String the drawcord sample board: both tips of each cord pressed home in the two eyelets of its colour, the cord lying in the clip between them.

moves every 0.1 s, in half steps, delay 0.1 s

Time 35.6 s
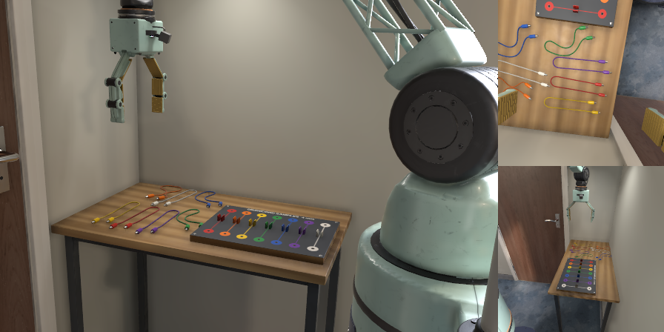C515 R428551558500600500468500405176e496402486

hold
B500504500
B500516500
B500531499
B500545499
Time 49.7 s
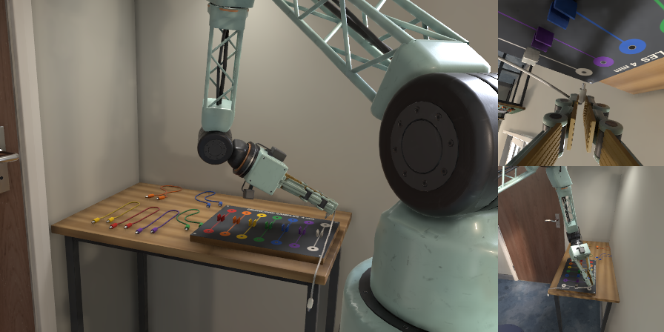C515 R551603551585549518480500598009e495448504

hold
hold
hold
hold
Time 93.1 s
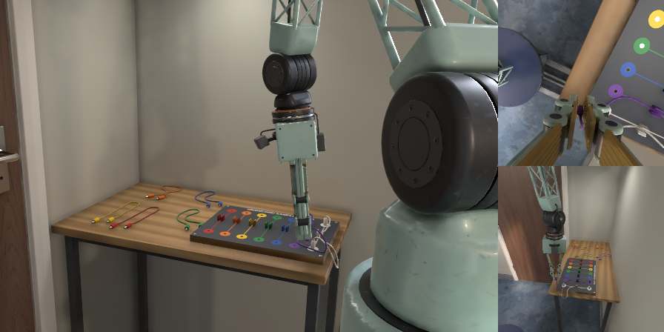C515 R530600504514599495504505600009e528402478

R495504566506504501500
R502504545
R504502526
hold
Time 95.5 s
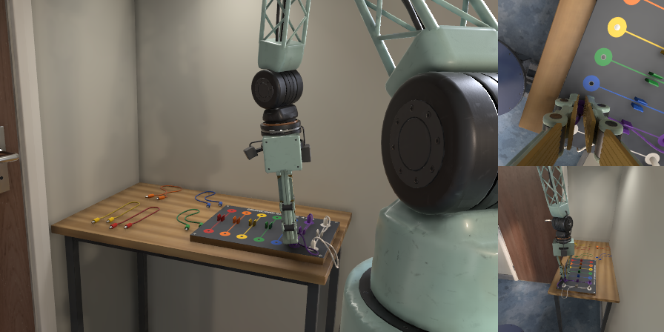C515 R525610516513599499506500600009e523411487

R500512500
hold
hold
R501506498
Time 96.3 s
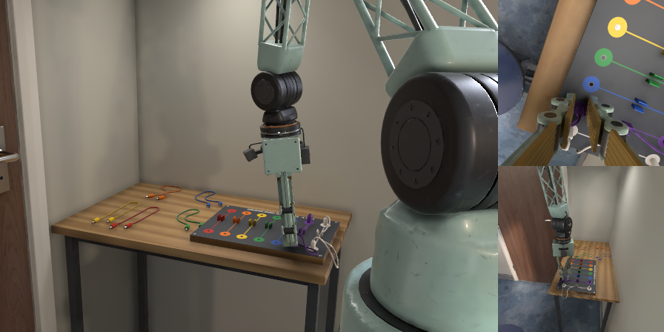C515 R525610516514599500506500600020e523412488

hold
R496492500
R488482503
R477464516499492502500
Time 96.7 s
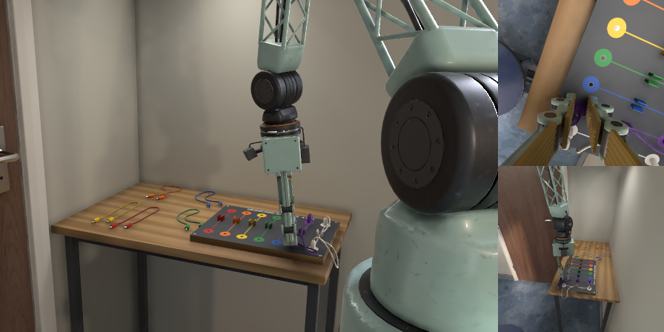C515 R525609516513599499506500600020e523412487

R466454535499482502500
R457452566499466502500
R450462591499452502500
R447478612499442502500
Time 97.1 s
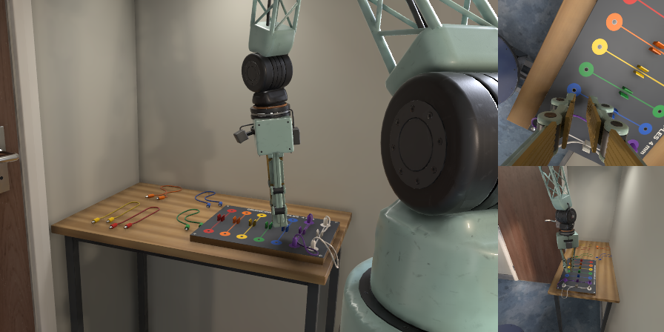C515 R518600525512599501489500599020e522407482

R443492621500436504500
R441502627500432504500
R442504629502432505500
R441504627502432505500
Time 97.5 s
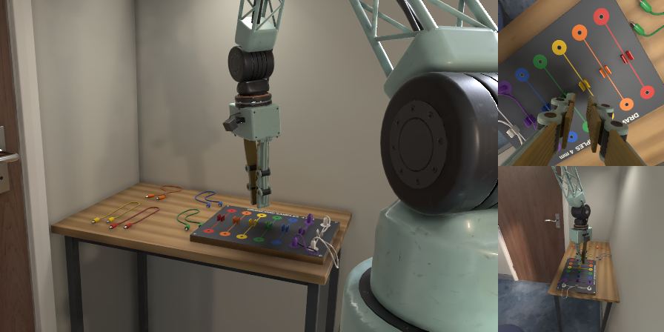C515 R506598550510599503446502584020e519412487

R440506629502430505500
R438506628504430506500
R438508628504430506500
R440510622503434503500
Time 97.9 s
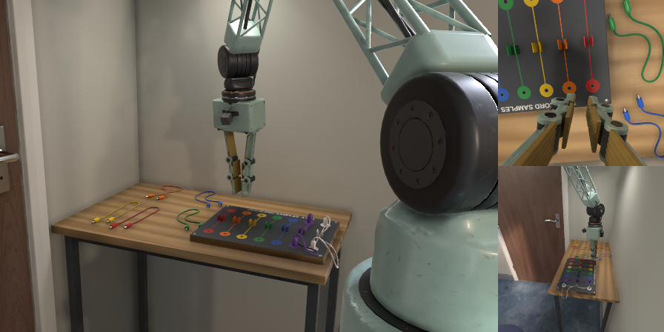C515 R493599576505600504412502548020e516424497

R441516616503440503500
R452528597505454504500
R464538574505470504500
R478540549505484502500
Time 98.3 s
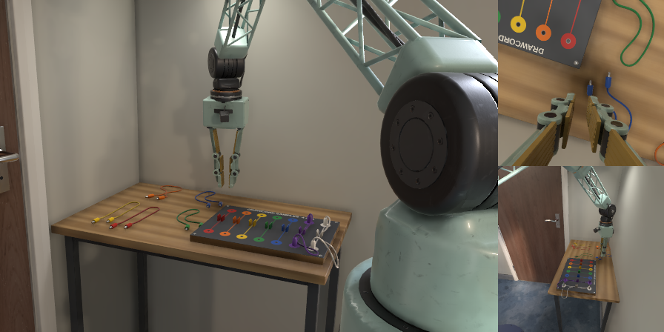C515 R482602597502600503401502511020e512441507

R487532529
R496518514507498503500
hold
hold
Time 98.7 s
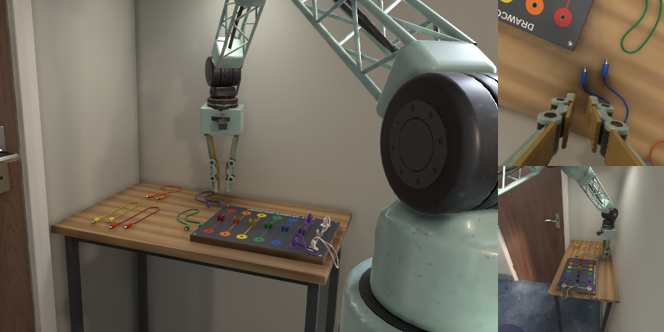C515 R480608603501600505400501506020e510450512

hold
hold
hold
R498516479
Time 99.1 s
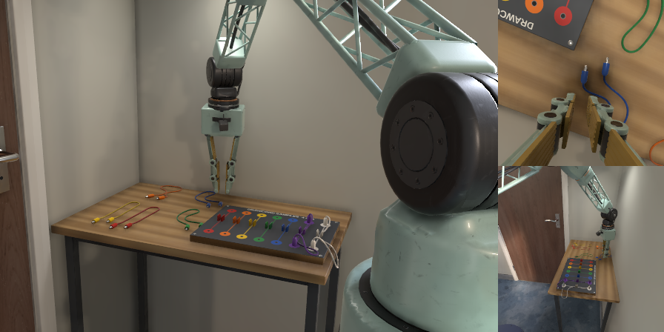C515 R480608603500600506400500506020e510449511

R497530463
R498534466503500499500
R499526482
R501518494
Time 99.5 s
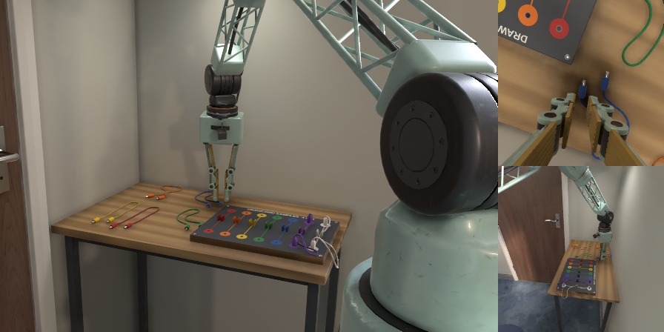C515 R479613597500600508400500507020e509448510

R498514499
hold
hold
R500502500500500500490
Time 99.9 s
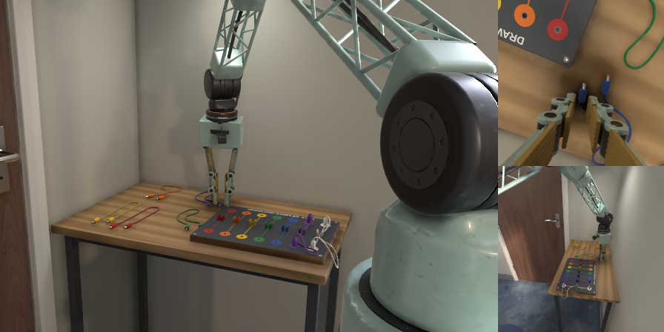C515 R479615597501600507400500507020e508449511

hold
hold
hold
hold
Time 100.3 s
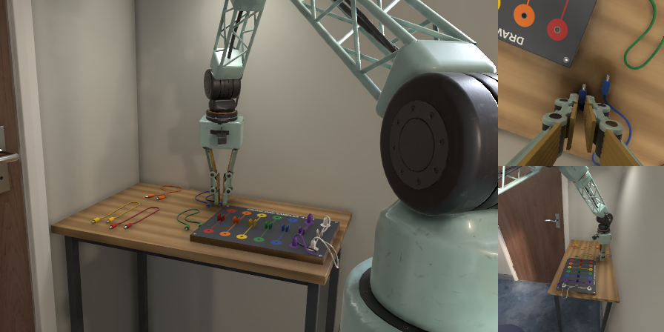C515 R479615597501600508400500507010e508449511

hold
R497492501500500500495
R491482505502500501495
R472462514507500499495
R454442525513500499500
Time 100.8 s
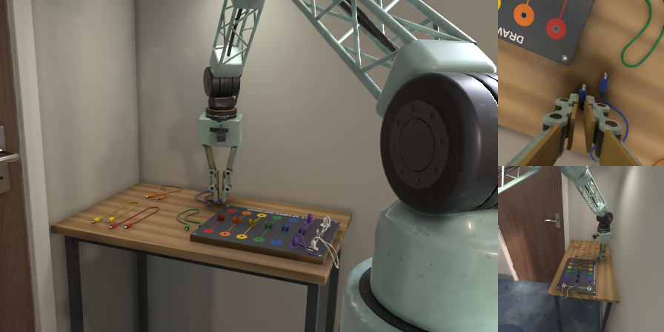C515 R478613597500600508400500507009e508448510

R446420542519500497500
R455408556523500497500
R477402564523500497500
R498396567522500499500
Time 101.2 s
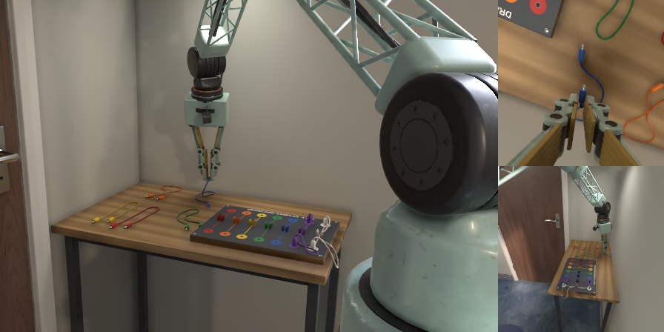C515 R468597607502598521400500506009e504442504

R497390556520500500500
R479394537515500500500
R460396502510500498500
R453396468
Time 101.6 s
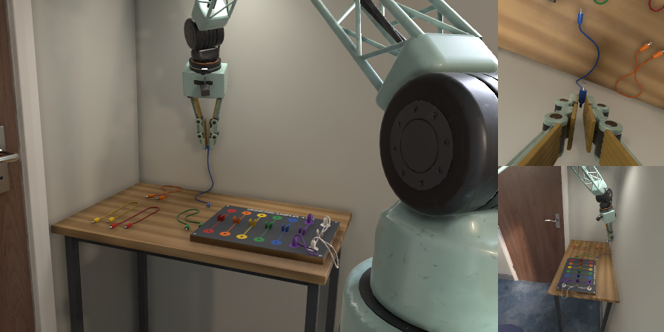C515 R467577616501595531400499506009e505433499

R464398438503500499500
R485398421
R516402417
R536402420
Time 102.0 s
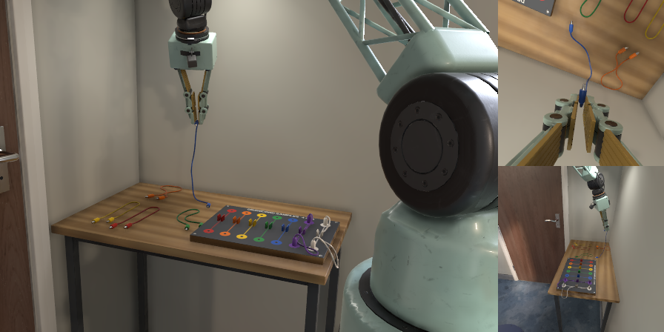C515 R460553604501593536400499506009e504417485

R548404423
R545400424
R532394429495502498500
R519390438
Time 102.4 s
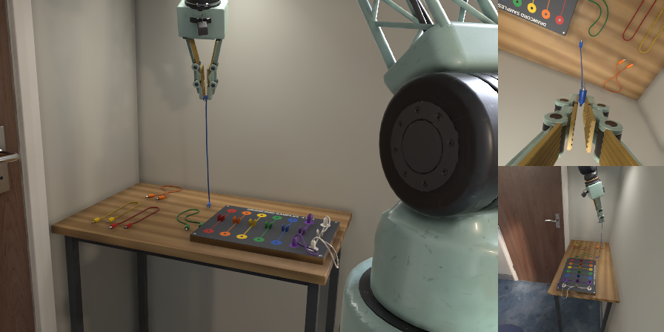C515 R469533588501593536400498506009e513398467

R514394449495506496500
R518406455495512498500
R523438453495516498500
R530468443496520498500
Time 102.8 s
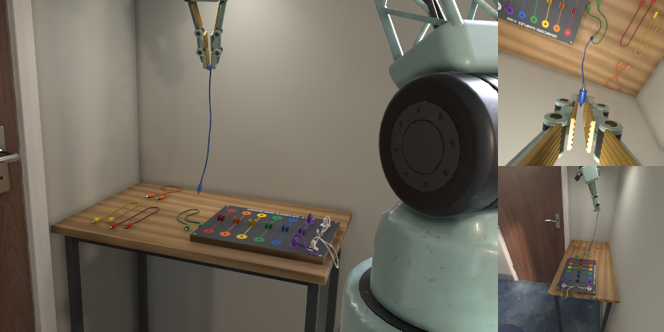C515 R472512577503594535401499511009e519386452

R538492430498526499500
R547498411498532499500
R554500395496538498500
R563500379495544498500
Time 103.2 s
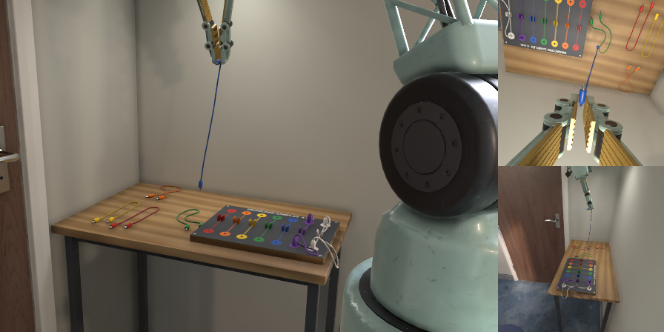C515 R480510561509593535405498530009e523379441

R570500365495548498500
R571500352493552497500
R567500348493550497500
R560500352491548496500
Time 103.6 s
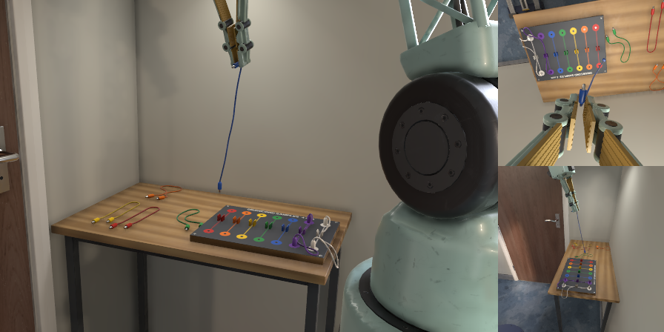C515 R494510533519593531420496560009e530371423

R552502361490542498500
R542502374490538498500
R533504392492532499500
R525510406492526499500
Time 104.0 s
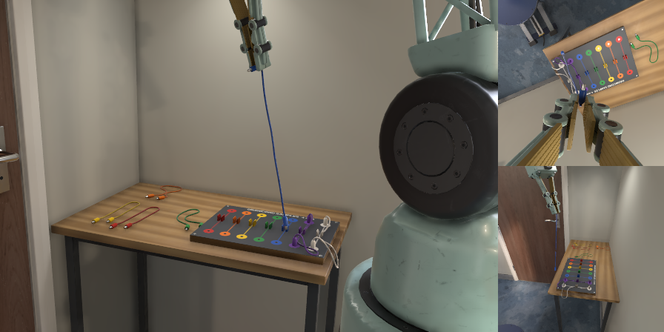C515 R504510505526594523439497579009e538366406

R518530422492520499500
R508554438495514498500
R500582456495508498500
R494600469496504500500
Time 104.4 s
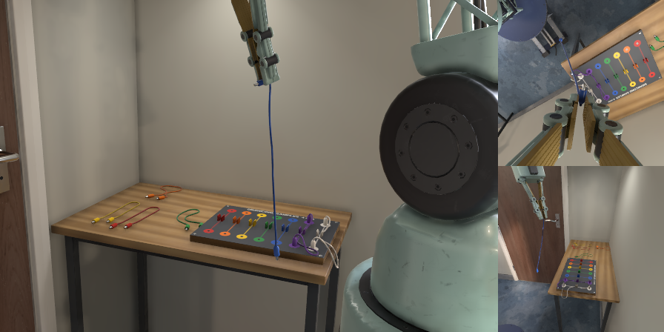C515 R507515492529594519448498586009e539364401

R495610482
R499610493
R503608508502502501500
R510606526504504495500
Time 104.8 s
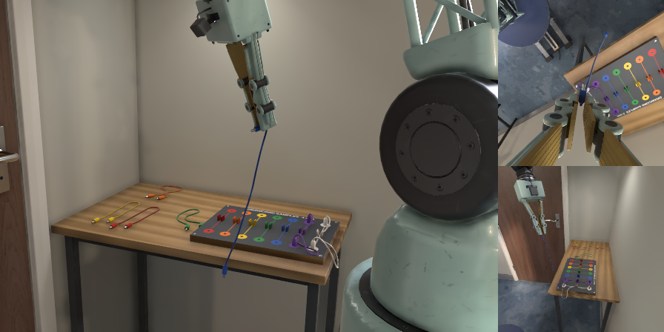C515 R507540488531594517450501587009e529368413

R517594549508506488500
R524582568512510483500
R527570580514512480500
R529566586515510476500
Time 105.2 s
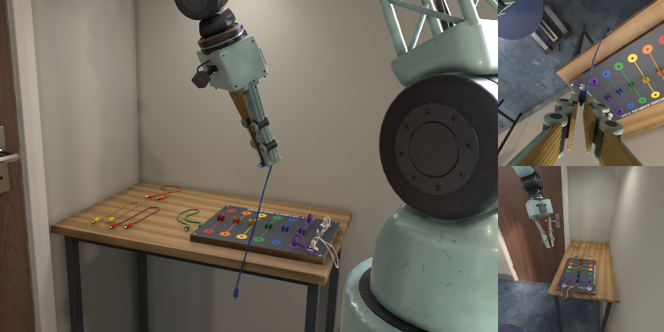C515 R510557496539591517455502589009e514379434

R529562587516510474500
R529562587517510472500
R530562590517510472500
R530564590515510472500
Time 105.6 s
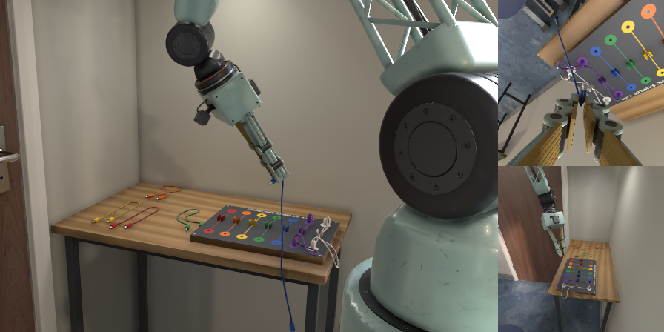C515 R516571513555582519464502593009e500395456

R530564588515510472500
R529564587512508473500
R529562587512508473500
R529562587512506474500
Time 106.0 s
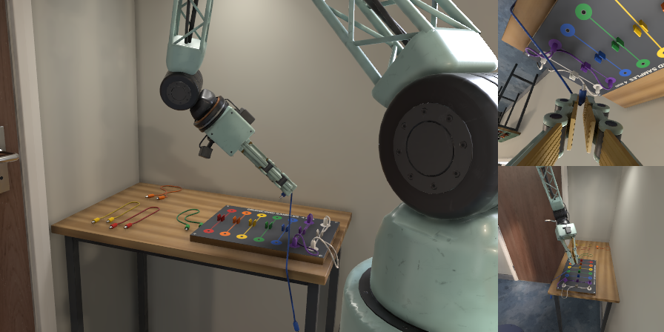C515 R523586533572567517475502597009e489418477

R529560587512504474500
R527556582510502478500
R523548572508500482500
R518536557506496487500
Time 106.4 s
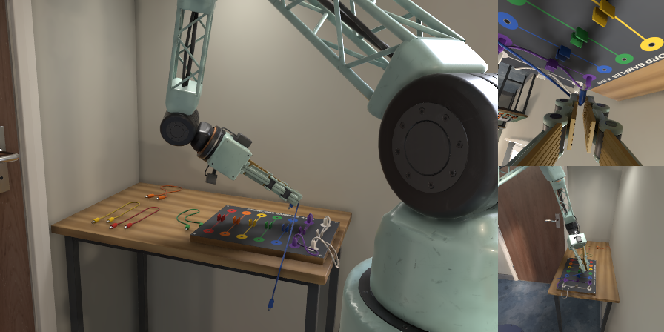C515 R528598550583554515481501598009e484442495

R511522540506494492500
R506512525
hold
hold
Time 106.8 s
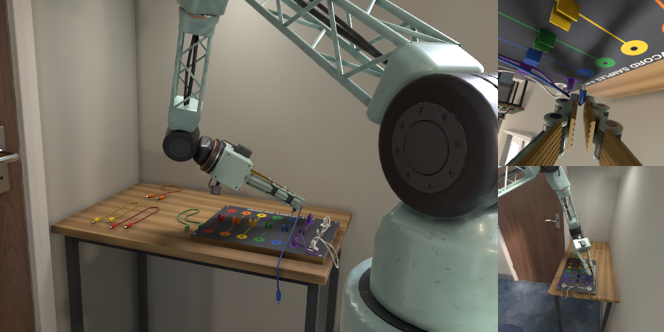C515 R530603557585549518480500598009e483454501

hold
hold
hold
hold
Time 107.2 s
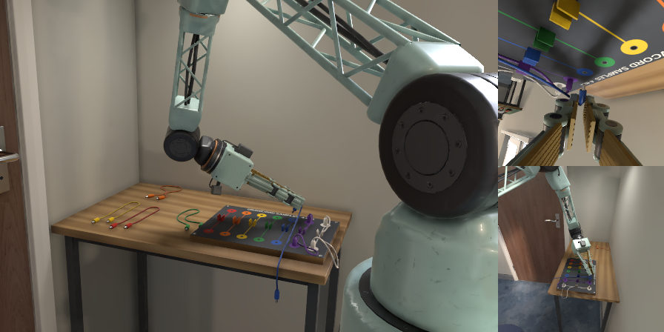C515 R531603557585549518479500598009e483453501

hold
hold
hold
hold
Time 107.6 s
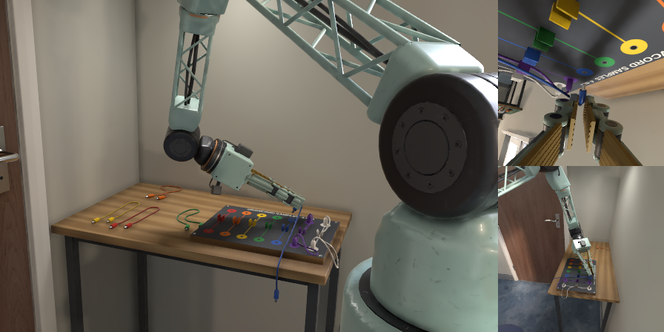C515 R531603557585549518479500598009e483453501

hold
R498514499501500494500
R499526497501502492500
R498528499501500492500
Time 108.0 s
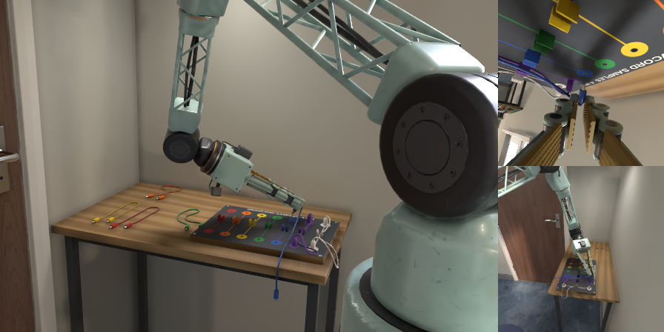C515 R530604557586548518480500598009e483454501

R500518500
R498510499
R496508498
hold
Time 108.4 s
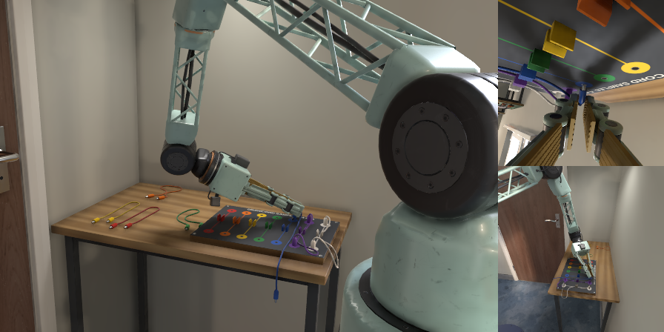C515 R530608557587545518479500598009e480461503

R498504499499500502508
hold
hold
R496504500
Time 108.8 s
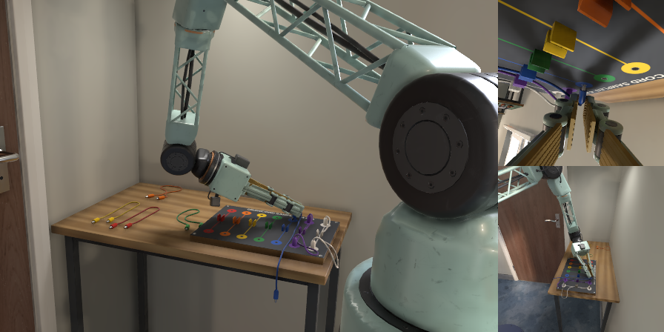C515 R530608557587545518479500598010e480461503

R492502499
R490502498
R490502498
R490504498
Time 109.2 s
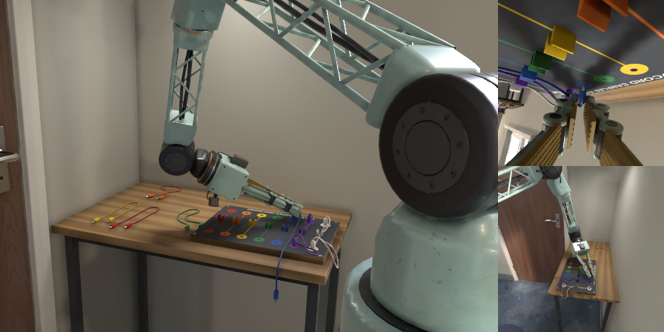C515 R530608557587545518479500598010e480461503

R490504498
R490504498
R492504499499500502490
hold
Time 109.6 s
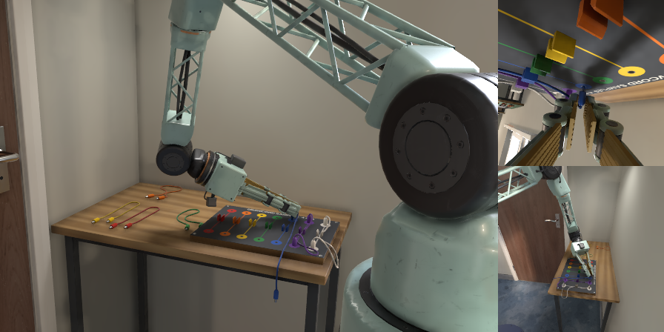C515 R528608557588545519479500598010e478461502

hold
R498504499
hold
hold
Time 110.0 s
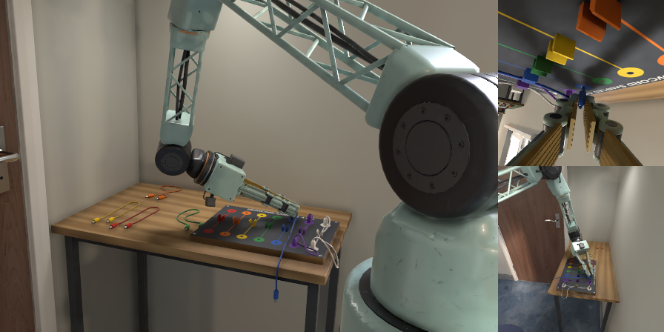C515 R527608557587545518479500598009e478461502

hold
R500510500499500506500
R502514501498502510500
R504522502
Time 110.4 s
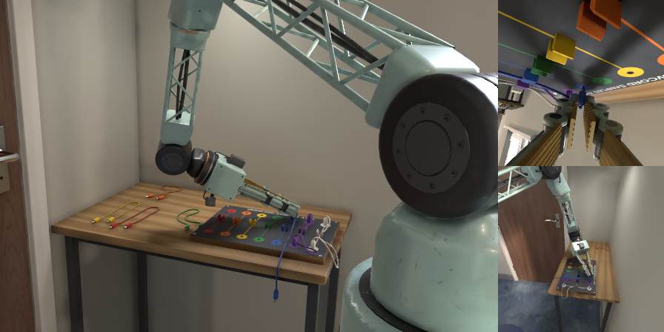C515 R527608557587546519479500598009e478461502

R504528502
hold
hold
hold
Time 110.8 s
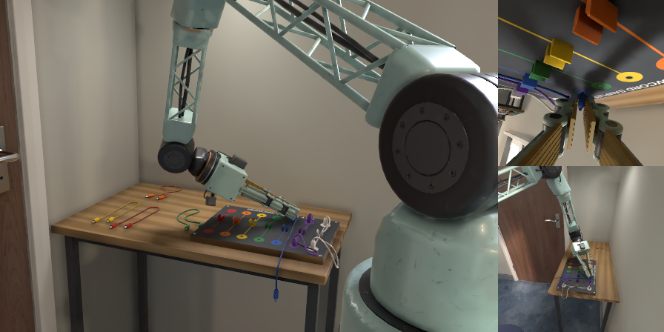C515 R527610557586548517480500598009e480460502

hold
hold
hold
hold
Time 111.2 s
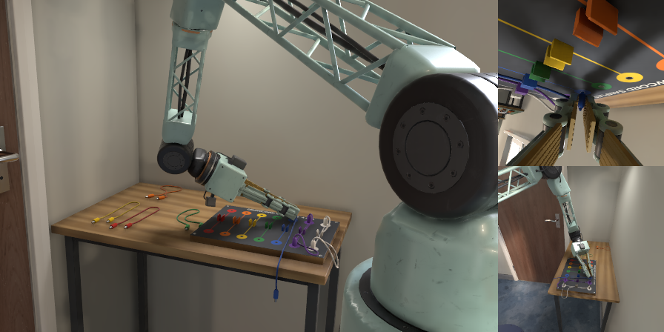C515 R527610557586548517480500598009e479461502

hold
hold
hold
hold
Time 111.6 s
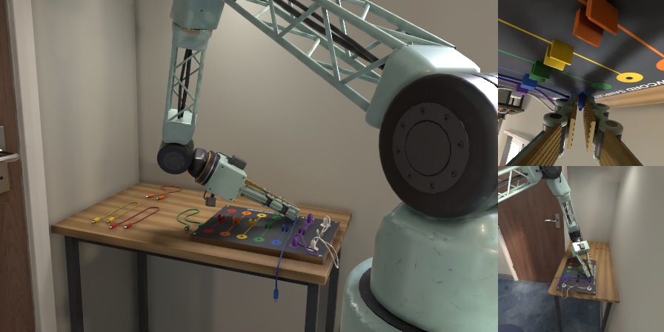C515 R527610557586548517480500598009e479461502

hold
hold
R506512501498500504500
R508512501497498512500
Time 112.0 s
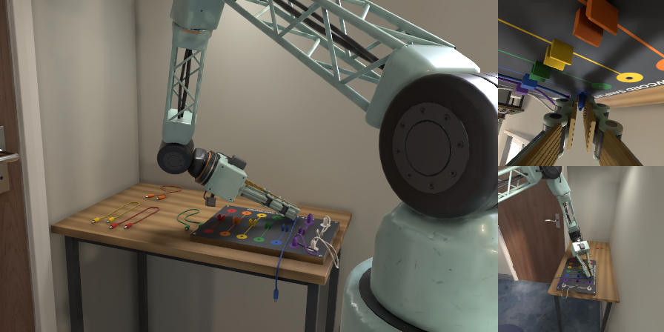C515 R527610557586548517480500598009e479461502

R510512502496500518500
R508512501497500516500
hold
hold
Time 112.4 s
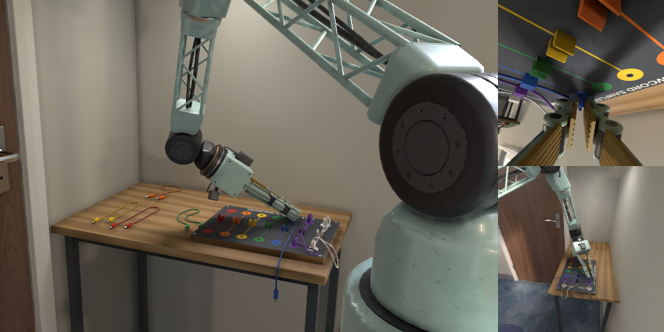C515 R528611557581556517480500598009e484455502

R504510502
R504514502
hold
hold
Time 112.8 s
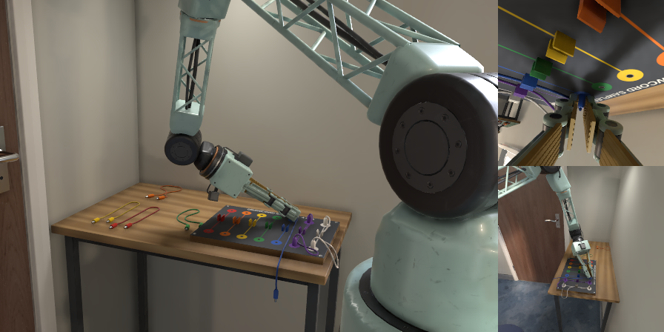C515 R528611557582555517480500598009e483455502

R500502500
hold
R500502500500500500500
hold
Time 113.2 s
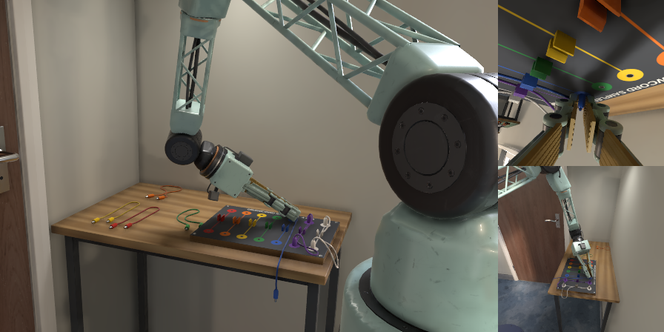C515 R528611557581556517480500598009e483455502

R500500500500500500500
hold
hold
hold
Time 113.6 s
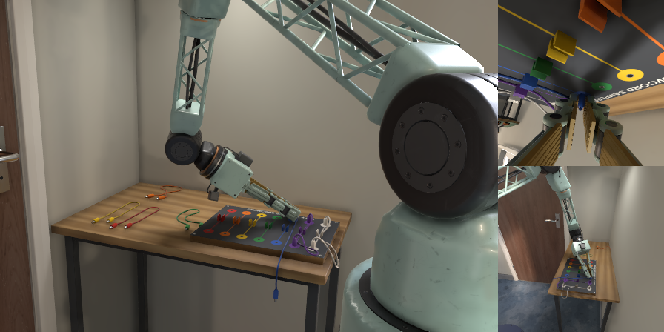C515 R528611557581556517479500598009e483455502

R500500500500500500510
hold
hold
hold
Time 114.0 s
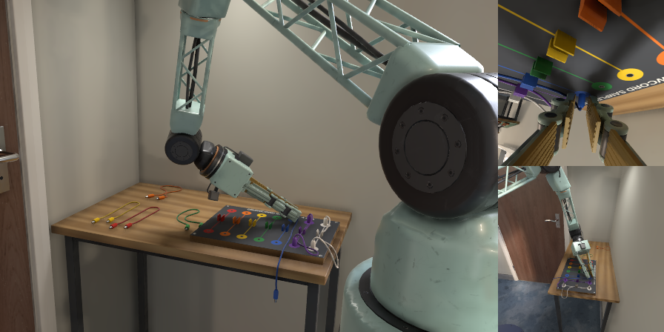C515 R528610557581556517479500598020e483455502

hold
R496500500
R490494498497500501500
R480480491498498505500
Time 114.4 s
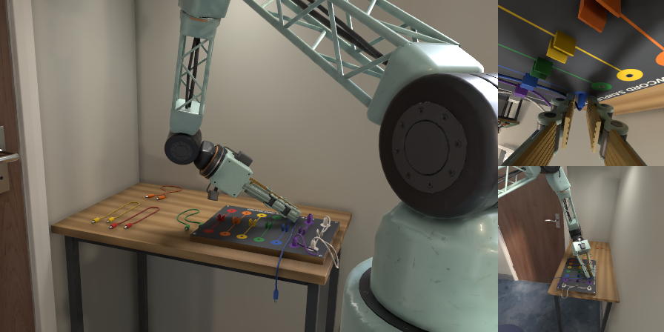C515 R528610557581556517479500598020e483455502

R475462482498494510500
R474452471494488519500
R476450461489482528540
R482456448484476535540
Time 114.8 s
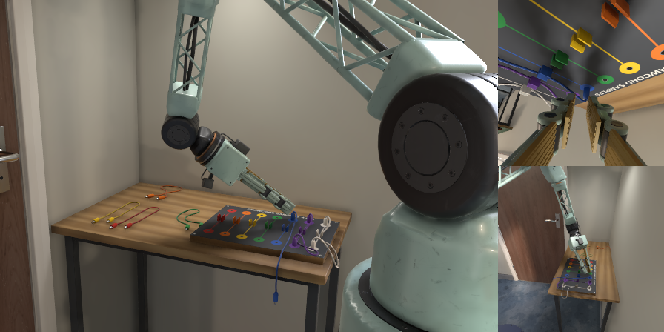C515 R523603552575563521473501596020e484444496

R483464435476472538540
R484474429469470539531
R483484426464468536500
R481492426462466531500
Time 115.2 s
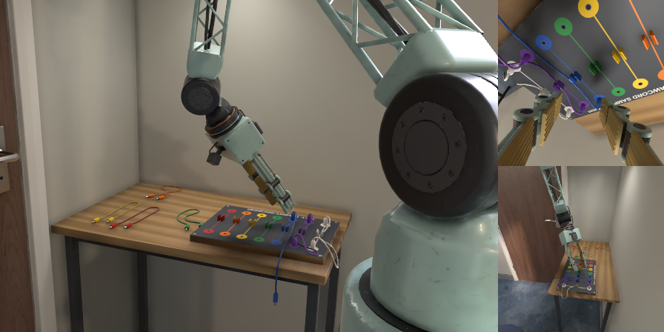C515 R519597541555580524455505589061e495420483

R479498429460466526500
R479502434462468520500
R480506436462470516500
R475514425462466511500
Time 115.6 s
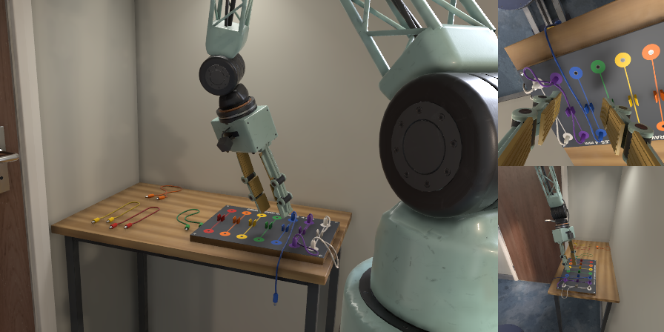C515 R515596525535593513430516570064e505408476

R468522411459460508500
R465532403463460503500
R468542406471466500500
R471546419478476499500
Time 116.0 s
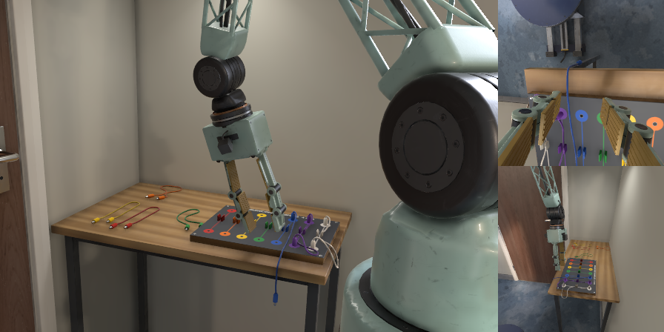C515 R508600507531595500414528543064e503407474

R479544434487486501500
R486536454493494501500
R493526471495498502500
R496514485
